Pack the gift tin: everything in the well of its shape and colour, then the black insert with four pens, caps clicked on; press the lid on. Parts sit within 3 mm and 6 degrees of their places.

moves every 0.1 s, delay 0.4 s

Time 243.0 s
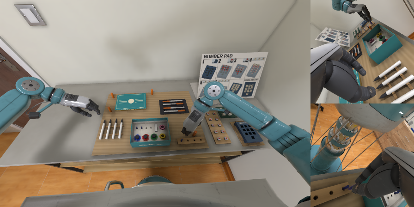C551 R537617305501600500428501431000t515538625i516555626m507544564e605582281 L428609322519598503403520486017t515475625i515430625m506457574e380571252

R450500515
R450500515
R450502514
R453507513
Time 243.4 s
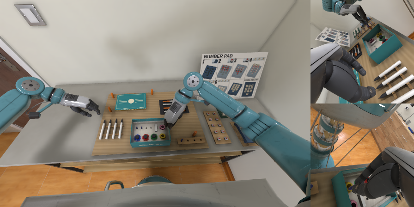C551 R516614310501600499428500431000t515538625i516555626m507544564e586583292 L428609322519598503403520486017t515475625i515430625m506457574e380571252

R467518510
R482527506
R494529502
R499524501
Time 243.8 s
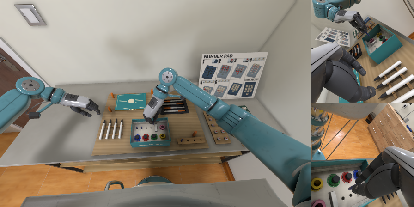C551 R495615316501600499428500431000t515538625i516555626m507544564e566580298 L428609322519598503403520486017t515475625i515430625m506457574e380571252

R500514500t502509497
hold
hold
hold
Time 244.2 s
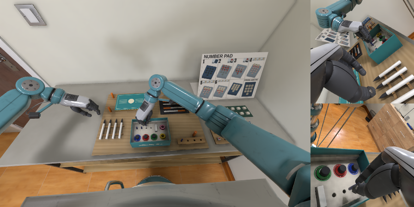C551 R490626318501600500428500431000t515538625i516555626m507544564e561583296 L428609322519598503403520486017t515475625i515430625m506457574e380571252

R501503501499500500500
R501507501498500501500
R500505501498500501500
hold
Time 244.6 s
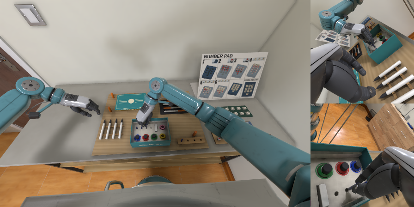C551 R490627318501600500428501431000t515538625i516555626m507544564e561583296 L428609322520598503403520486017t515475625i515430625m506457574e380571252

R500500500
hold
hold
hold
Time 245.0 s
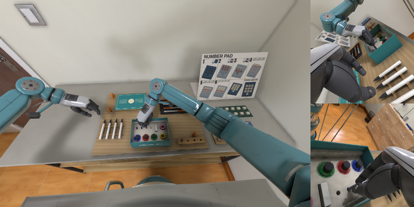C551 R490629318500600498428498431000t515538625i516555626m507544564e560583296 L428609322520598503403520486017t515475625i515430625m506457574e380571252

R500502500
R500505500
R500508500
R500509500
R500510500
R500510500
R500506500
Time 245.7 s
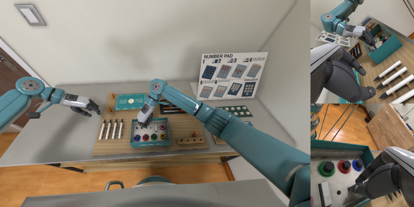C551 R490630318500600498428498431000t515538625i516555626m507544564e560584295 L428609322520598503403520486017t515475625i515430625m506457574e380571252

hold
hold
R500500500t501506498i501493498
Rt500502499i500498499
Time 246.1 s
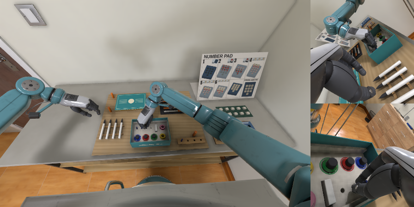C551 R490634318500600498428498431000t515538625i516555626m507544564e560585294 L428609322520598503403520486017t515475625i515430625m506457574e380571252

Rt500499500i500501500
Rt500499500
Rt500498500i500502500
Rt500498500i499502500
Rt500495500i499505500m500500502
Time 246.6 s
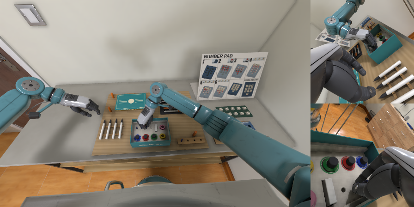C551 R490634318500600498428498431000t515537625i516556626m507544564e560585294 L428609322520598503403520486017t515475625i515430625m506457574e380571252

Rt500497500
Rt500499500i500502500m500499507
hold
Ri500500499m500500504
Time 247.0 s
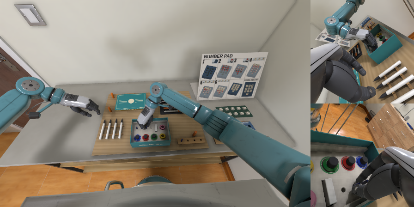C551 R490634318500600498428498431001t515535625i516558626m507544564e560585294 L428609322520598503403520486017t515475625i515430625m506457574e380571252

Rm500500502
Rm500500502
hold
Rm500500502
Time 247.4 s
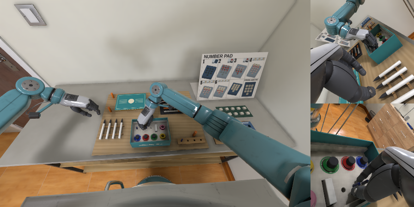C551 R490634318500600498428498431004t515533625i516561626m507543571e560585294 L428609322520598503403520486017t515475625i515430625m506457574e380571252

R500499500
R500493500
R500486500
R500480500
R500477500
R500479500
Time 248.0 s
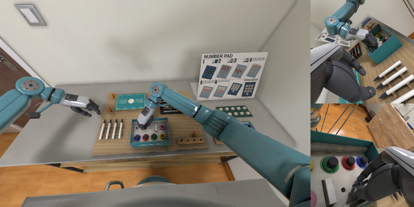C551 R490634318500600498428498431004t515533625i515561625m507543574e560585295 L428609322520598503403520486017t515475625i515430625m506457574e380571252

R501483500t500498499i500502500
R508487497
R518490493t500498500
R530495489
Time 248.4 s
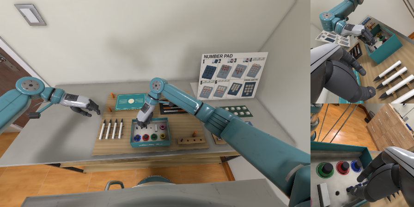C551 R490625318500600498428498431004t515533625i515561625m507543574e561582296 L428609322520598503403520486017t515475625i515430625m506457574e380571252

R540498485e541506491
R546500483500500499500
R547501483501500499500
R547500483
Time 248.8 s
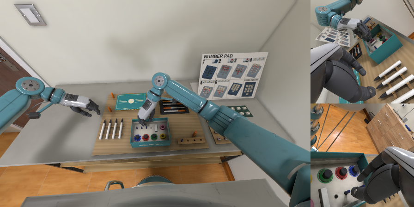C551 R495620316500600498428499431007t515531624i516562625m507543574e569583295 L428609322520598503403520486017t515475625i515430625m506457574e380571252

R547500483
R545500483500499500500
R541501484
R532502488
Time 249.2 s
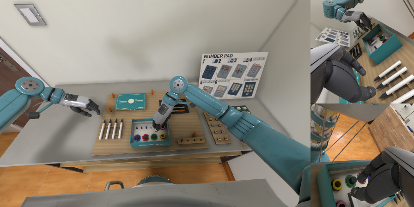C551 R515620309500600500428500431007t515531625i516562625m507543574e589585289 L428609322520598503403520486017t515475625i515430625m506457574e380571252

R521504493
R510503497
R503501499
hold
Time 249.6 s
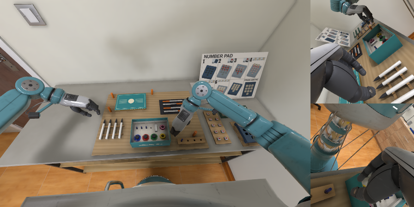C551 R533620302500600500428500431007t515531625i516562625m507543574e604583280 L428609322520598503403520486017t515475625i515430625m506457574e380571252

hold
R500510500
R500520500
R500525500
R500524501
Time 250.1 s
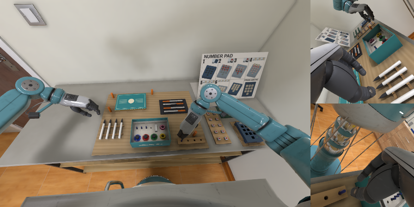C551 R537621301500600500428500430007t515531625i516562625m507543574e606583278 L428609322520598503403520486017t515475625i515430625m506457574e380571252

R500522500
R500519500
R500511500
hold
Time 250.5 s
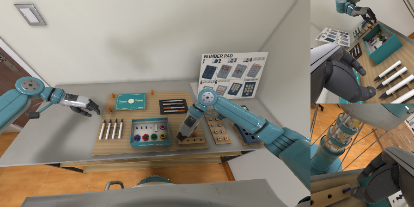C551 R537629301500600500428500430007t515531625i516562625m507543574e605585276 L428609322520598503403520486017t515475625i515430625m506457574e380571252

R500500500
Rt500504500i500498500
Rt500506500i500496500
Rt500506500
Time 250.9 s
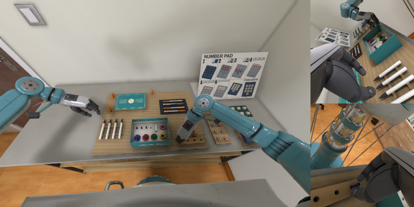C551 R537635301500600500428500430007t515531625i516562625m507543574e605587275 L428609322520598503403520486017t515475625i515430625m506457574e380571252

Rt500506500i500496500
Rt500505500i500496501
Rt500505500i500496500
Rt500502499i500498499
Rt501506497i501494497m500500498
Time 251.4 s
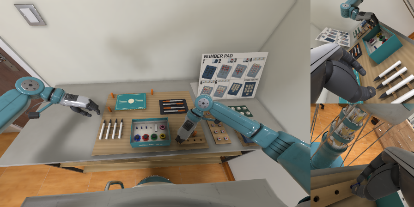C551 R537635301500600500428500430000t515537625i516559625m507543574e605587275 L428609322520598503403520486017t515475625i515430625m506457574e380571252

Rt501507497i501494497m500500497
Rt501508498i501493498m500500497
Rt501507498i501493498m500500497
Rm500500497
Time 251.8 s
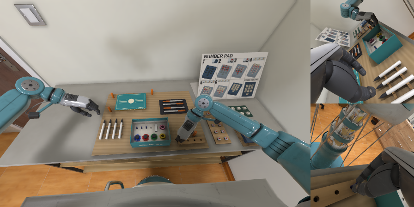C551 R537635301500600500428500430000t515539625i516558626m507543574e605587275 L428609322520598503403520486017t515475625i515430625m506457574e380571252

Rm500500497
R500498500
R500491500m500500497
R500483500
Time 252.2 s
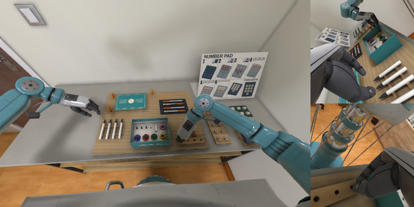C551 R537635301500600500428500430000t515540624i516557625m507544570e605587275 L428609322520598503403520486017t515475625i515430625m506457574e380571252

R500479500
R500479500m500501498
R496480502500501500500
R490479504
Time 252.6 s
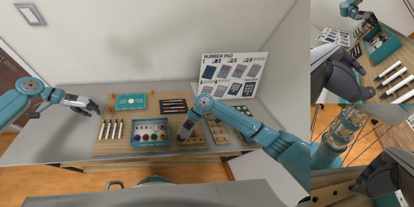C551 R537632301500600500428500431000t515540624i516557625m507544567e605586276 L428609322520598503403520486017t515475625i515430625m506457574e380571252

R479475509
R470473514
R462479517
R457487519
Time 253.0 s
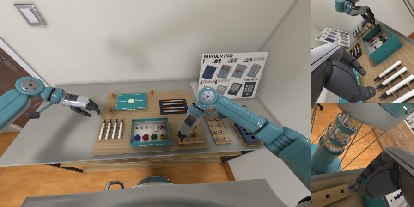C551 R535623302500600500428500431000t515540624i516557625m507545565e605584279 L428609322520598503403520486017t515475625i515430625m506457574e380571252

R454494520
R454499520
R455504520
R459508519
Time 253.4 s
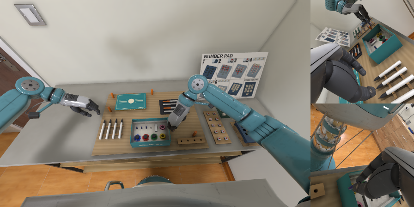C551 R520614309501600500428500431000t515540624i516557625m507545565e591583290 L428609322519598503403520486017t515475625i515430625m506457574e380571252

R471518513
R485527507
R495528502
R499523501
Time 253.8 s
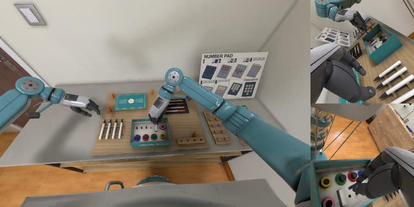C551 R501615317501600499428500431000t515540624i516557625m507545565e572581297 L428609322519598503403520486017t515475625i515430625m506457574e380571252

R500513500
hold
hold
hold
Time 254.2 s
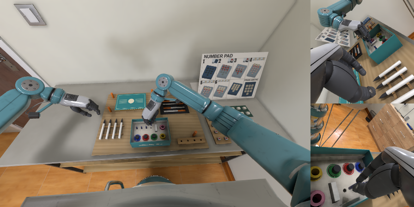C551 R497625319501600499428500431000t515540624i516557625m507545565e567583296 L428609322519598503403520486017t515475625i515430625m506457574e380571252

R500502500499501501500
R500503501497502501500
R500505501497502501500
R500505501498502501500
R500504500
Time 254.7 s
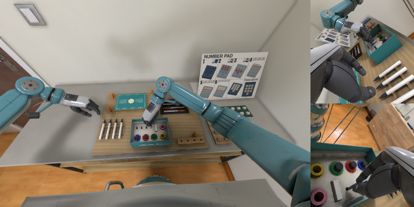C551 R497627319500600500428500431000t515540624i516557625m507545565e567584295 L428609322520598503403520486017t515475625i515430625m506457574e380571252

hold
hold
hold
R500502500
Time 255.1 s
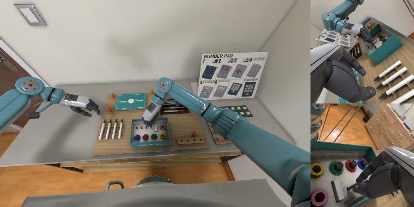C551 R497629319499600496426496433000t515540624i516557625m507545565e567584295 L428609322520598503403520486017t515475625i515430625m506457574e380571252

R500505500
R500508500
R500509500
R499509500
R500509500
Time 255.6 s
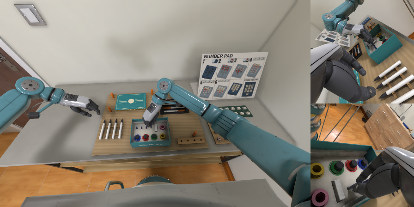C551 R497629319499600496425496433000t515540624i516557625m507545565e567585295 L428609322520598503403520486017t515475625i515430625m506457574e380571252

R500507500
hold
hold
hold
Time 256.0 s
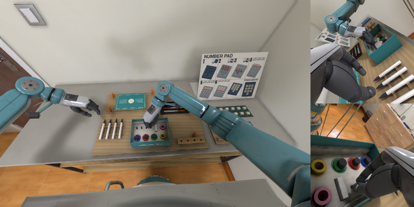C551 R497633319499600496425496433000t515540624i516557625m507545565e566586294 L428609322520598503403520486017t515475625i515430625m506457574e380571252

Rt500503499i500496499
Rt500499500i500499500
Ri500501500
Rt500499500i500502500
Rt500498500i500503500
Ri499503500
Rt500497500m500500501
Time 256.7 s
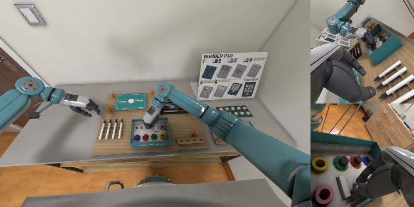C551 R497634319499600496425496433000t515538624i516558626m507545565e566586294 L428609322520598503403520486017t515475625i515430625m506457574e380571252

Rt500497500i500500499m500500502
Ri500499500m500497505
Rm500498505
Rm499500503
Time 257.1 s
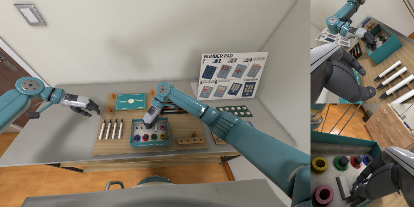C551 R497634319499600496425496433001t515536624i515561626m507545565e566586294 L428609322520598503403520486017t515475625i515430625m506457574e380571252

Rm499500502
Rm500500502
Rm500500502
Rm500500502
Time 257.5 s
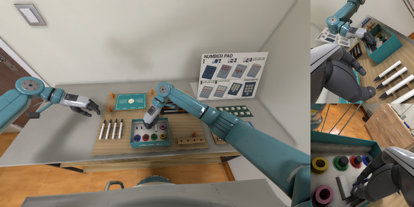C551 R497634319499600496425496433002t515534624i515560626m507542570e566586294 L428609322520598503403520486017t515475625i515430625m506457574e380571252

R500496500m500500502
R500488500m500500502
R500480500m500501502
R500475500
R500475500
R500479500
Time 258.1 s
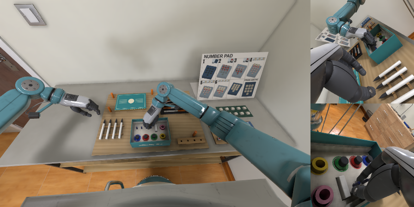C551 R497633319499600496425496433002t515534624i515560626m506543573e566586294 L428609322520598503403520486017t515475625i515430625m506457574e380571252

R500487500
hold
R500499500
hold
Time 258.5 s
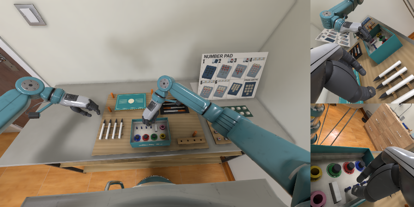C551 R497623319499600496425497433003t515534624i516560626m506544575e568583296 L428609322520598503403520486017t515475625i515430625m506457574e380571252

hold
Rt500498500i500503500
Rt500489502i500514502m499501511
Rt500473502i503529502m498513533
Rt500461500i505536500m499542547
